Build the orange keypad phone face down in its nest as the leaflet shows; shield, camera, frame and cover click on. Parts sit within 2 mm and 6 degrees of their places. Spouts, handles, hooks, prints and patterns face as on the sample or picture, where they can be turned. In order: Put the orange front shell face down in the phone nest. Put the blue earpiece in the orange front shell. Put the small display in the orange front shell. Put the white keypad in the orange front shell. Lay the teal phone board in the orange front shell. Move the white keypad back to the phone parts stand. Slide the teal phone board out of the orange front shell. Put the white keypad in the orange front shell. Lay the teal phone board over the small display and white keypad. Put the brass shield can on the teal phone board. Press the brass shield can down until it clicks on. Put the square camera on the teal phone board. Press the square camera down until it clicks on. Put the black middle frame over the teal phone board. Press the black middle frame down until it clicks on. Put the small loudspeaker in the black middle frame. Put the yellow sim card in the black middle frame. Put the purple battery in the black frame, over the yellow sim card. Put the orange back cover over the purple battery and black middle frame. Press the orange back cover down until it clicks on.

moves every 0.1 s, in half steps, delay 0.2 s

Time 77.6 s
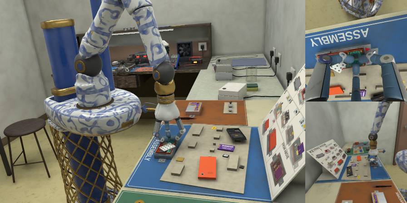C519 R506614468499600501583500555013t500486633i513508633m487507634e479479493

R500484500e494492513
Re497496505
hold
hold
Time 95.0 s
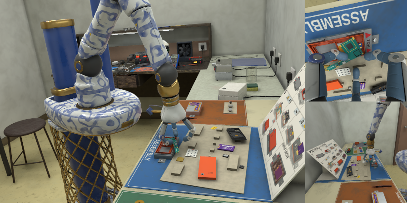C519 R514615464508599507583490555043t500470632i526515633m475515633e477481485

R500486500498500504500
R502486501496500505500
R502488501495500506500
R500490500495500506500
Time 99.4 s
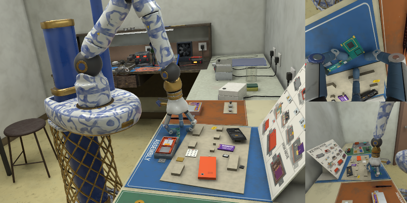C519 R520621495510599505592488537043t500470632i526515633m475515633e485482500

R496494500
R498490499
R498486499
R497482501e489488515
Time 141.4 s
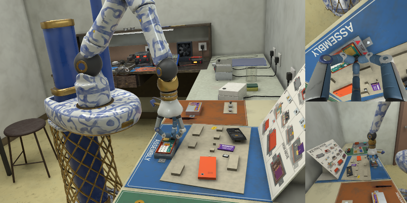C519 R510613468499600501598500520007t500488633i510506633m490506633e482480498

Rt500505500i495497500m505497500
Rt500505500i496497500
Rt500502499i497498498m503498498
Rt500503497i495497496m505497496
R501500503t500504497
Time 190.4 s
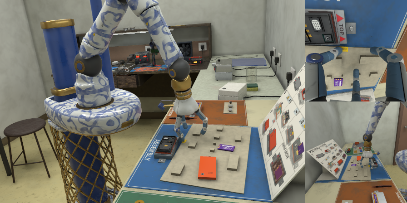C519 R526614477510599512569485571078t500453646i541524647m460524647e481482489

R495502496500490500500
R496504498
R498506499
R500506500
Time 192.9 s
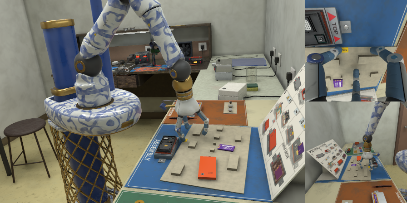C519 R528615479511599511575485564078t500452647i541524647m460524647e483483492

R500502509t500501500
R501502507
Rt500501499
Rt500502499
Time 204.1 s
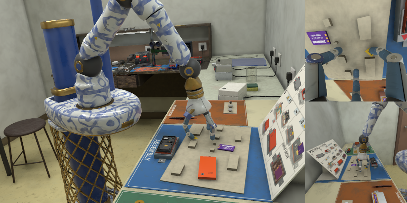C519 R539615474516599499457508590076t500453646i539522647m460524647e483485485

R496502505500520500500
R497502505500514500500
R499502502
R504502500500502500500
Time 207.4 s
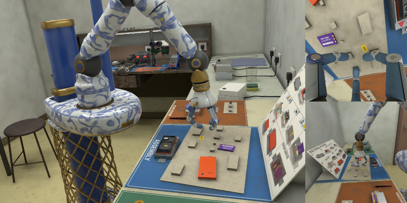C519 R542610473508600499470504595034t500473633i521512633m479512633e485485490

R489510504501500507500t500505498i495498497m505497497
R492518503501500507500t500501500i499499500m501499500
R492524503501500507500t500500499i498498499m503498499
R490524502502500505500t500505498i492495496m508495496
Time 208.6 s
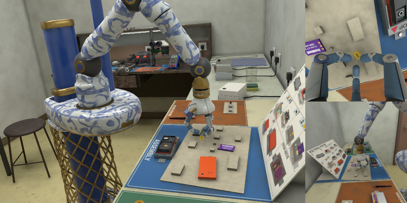C519 R538616474499600501469499595024t500480632i517510632m483510632e489490488

R500514500
R498514499
R500512500
R500508500
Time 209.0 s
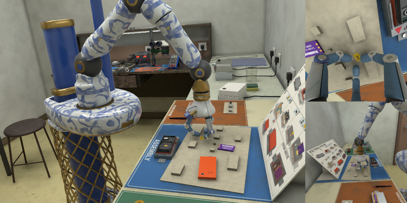C519 R538620474499600501469499595024t500479632i517510632m483510632e491492488

R500506500
hold
hold
Rt500503500i498499500m502499500
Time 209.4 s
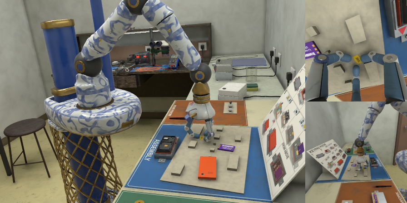C519 R538621474499600501469499595024t500480632i517510632m483510632e492492487

Rt500501500i499500500m500499500
hold
Rm500499500
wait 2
Rt500501500i498499500m501500500
Ri498499499m502500499
hold
Rt500501500
Ri499499500m501499500
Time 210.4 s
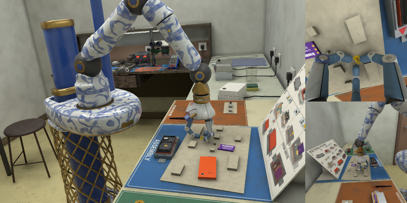C519 R538621474499600501469499595019t500482632i515509631m485509631e492493487

hold
Rt500501500
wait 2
R500500500t500502500
R500498500
R500496500
R500494500
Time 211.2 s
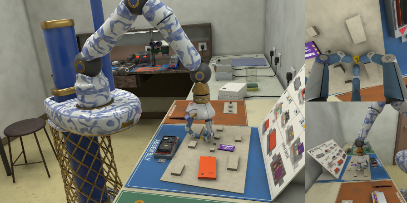C519 R538621474499600501469499595019t500482632i515508632m485509632e492492488

R500490500
R500486500
R500486500
R500488500
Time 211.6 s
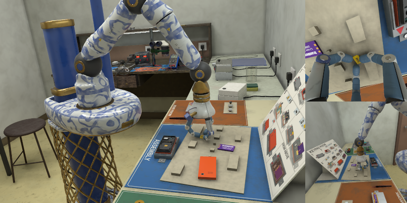C519 R538619474499600501469499595019t500482633i515509632m485509632e491491488

hold
hold
hold
R496490498
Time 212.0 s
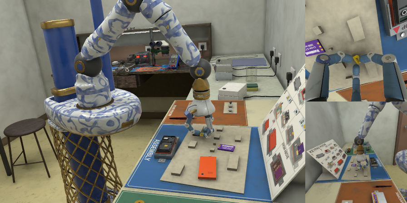C519 R538618474499600501469499595019t500482633i515509632m485509632e490490488

R491478496500502500500
R475466486
R458462476500502500500
R439472465500502500500
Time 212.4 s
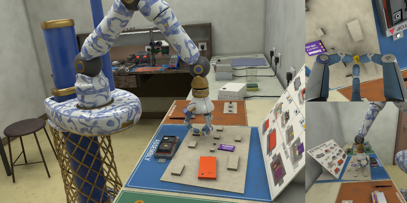C519 R535612472499600500470499595019t500482633i515509632m485509632e486487488

R423486458500504500500
R416496453502504501500
R416502453501504503500e463482481
R421508457499504502500e470488484
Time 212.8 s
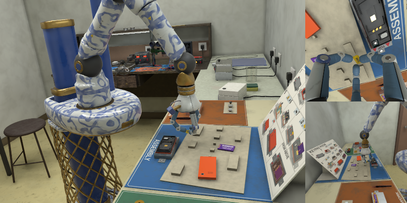C519 R518609463500600501472499596019t500482633i515509632m485509632e476481484

R430512461499504502500t500501499i498500499m502499499e472494479
R447512471e481498480
R469508481500502500500e490500489
R486504491
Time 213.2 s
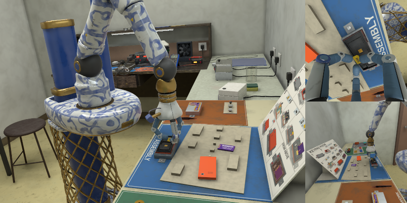C519 R505612456499600501474499597019t500482633i514509632m485509632e470479480

hold
hold
hold
R500502500
R500506500
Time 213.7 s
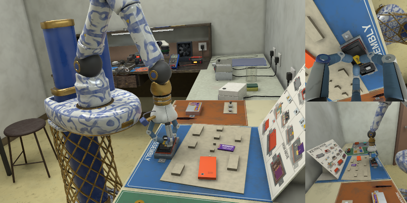C519 R503612455499600501475499597019t500482632i514509632m485509632e469479479

R500508500
R501508498
R501506498
hold
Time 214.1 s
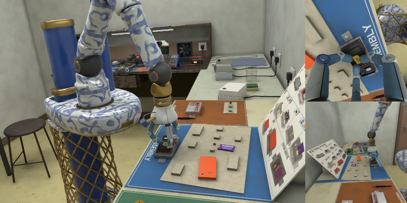C519 R503614455499600501475499597019t500482632i514509632m485509632e470480478

R500500500
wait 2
Ri499500500m501500500
Rt500500499i499500500m501500500
Rt500499500i501501500m499500500
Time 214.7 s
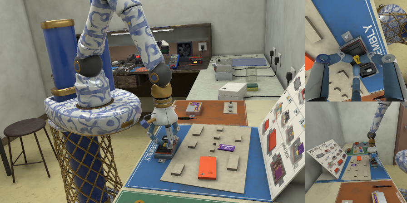C519 R503614455499600501475499597019t500482632i514509632m485509632e470480478

Rt500498501i502501500m498501500
Rt500497501i503501500m497501500
Rt500496500i504501500
Ri503501500m498501500
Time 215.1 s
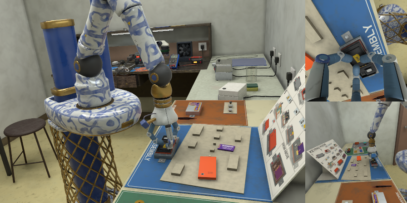C519 R503614455499600501475499597023t500480633i516510632m483510632e470480478

hold
hold
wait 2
R502492501t500495500i505503500m495503500
R507484499500506500500t500491501i508504500m492504500
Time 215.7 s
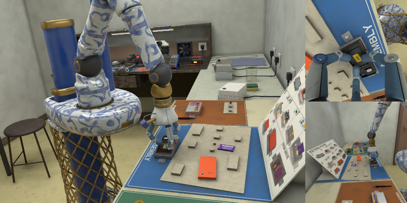C519 R504614455499600501475499597027t500478632i519511632m481511632e470480478

R527484499500520500500
R547490498500534500500t500496500
R571498493500550500500m498501500
R589500493500562500500
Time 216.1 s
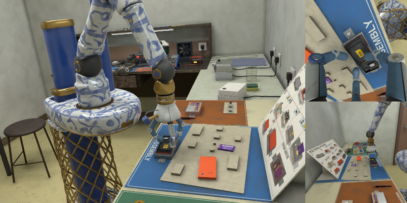C519 R509611454499600501489499599044t500470633i526514632m474514632e472480480

R597500494500568500500
R600500493500568500500
R600504493500568500500
R598510492500568500500
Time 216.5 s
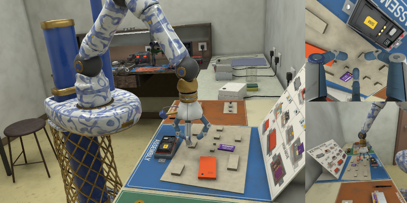C519 R533612452499600501544500590045t500470632i527515632m474515632e485488483

R593516494498566499500e561558521
R582520494498558499500e555560519
R562516495499542497500
R537510497499526497500
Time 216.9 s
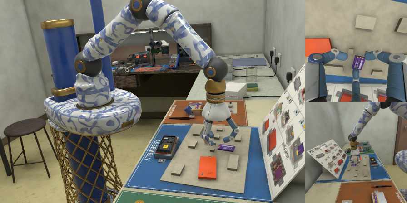C519 R550615451498600501577501564045t500470632i527515632m474515632e498501487

R514504498498512499500
R504502500
hold
R498500499501500498500
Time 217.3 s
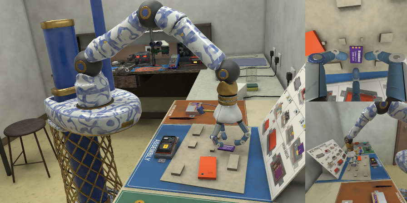C519 R555616451498600501584501554045t500470632i527515632m474515632e501505488

hold
hold
R500504500
R500508500
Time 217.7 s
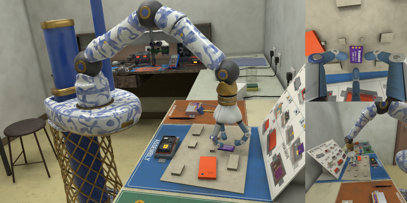C519 R555616451499600501584500554045t500470632i527515632m474515632e501505488

R500514500
R500516500
R500514500
R500510500
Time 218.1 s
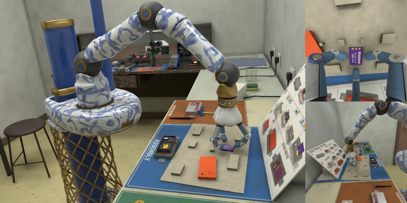C519 R555619451499600501584500554045t500470632i527515632m474515632e502506487

R500508500
R498506499
hold
R500500500
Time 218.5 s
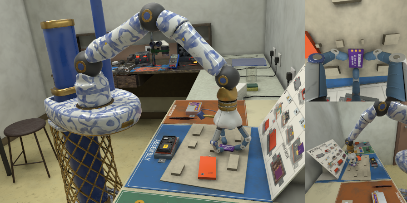C519 R555621451499600501584500554045t500470632i527515632m474515632e502507487

R500500500500502500500
hold
hold
Rt500501500i498499500m502499500
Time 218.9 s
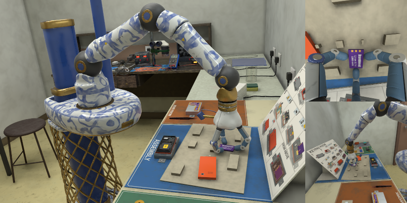C519 R555621451499600501585500553045t500470632i527515632m474515632e502507487

Rt500503500i496498500m504498500
hold
Ri499500500m501500500
Rt500503499i497499498m503498498
Rt500504499i496498498
R500498500m504498498
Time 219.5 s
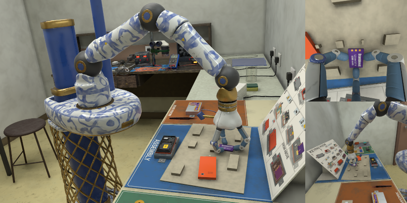C519 R555621451499600501585500553039t500472632i524514632m476514632e502507487

R498490499
R491478500500506500500
R471460500500520500500i497496498m502499500
R450448503500536500500
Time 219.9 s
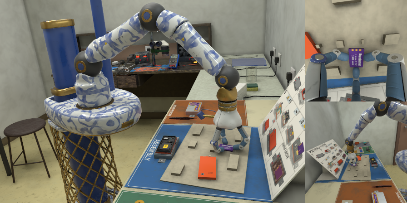C519 R554619451499600501585500552037t500473633i523514632m478513631e501506487

R425454505500554500500
R408466504500568500500
R399480504502574501500
R397494503501576503500e469460523
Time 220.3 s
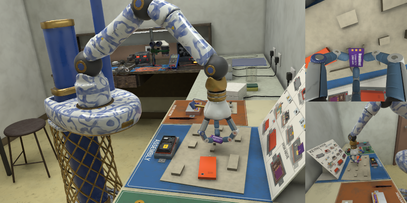C519 R542610452500600501597500523037t500473633i523514632m478513632e493492492

R397502503501578503500e475468521
R398506506501576503500e475472515
R403510504501570503500
R415512503499562502500t500504497i497496498
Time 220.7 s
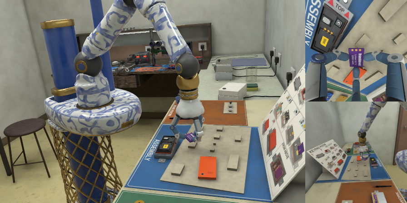C519 R519609453500600501594500466037t500473633i523514632m478513632e486484495

R439510503499546502500
R462508502500528500500
R482504501502514501500t500503499i498496499m499501501
hold
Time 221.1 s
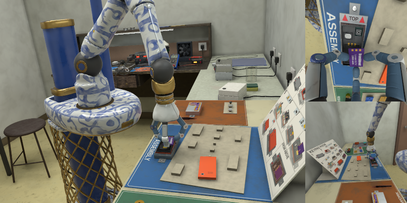C519 R503611453500600500571500430037t500473632i523514632m479513632e483481495

Ri498497499m500499499
Rt500502499m500499499
hold
R500500500497500501500
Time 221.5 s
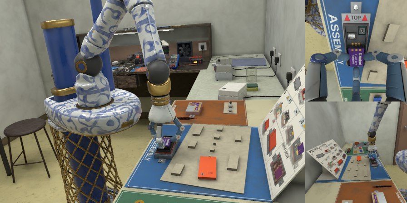C519 R502612453499600501570501428037t500473632i524514633m478512631e483481495

R499500502494500499500
R499500502491502500500
R499500502489502499500
R499502502491502500500
R497504501494502499500
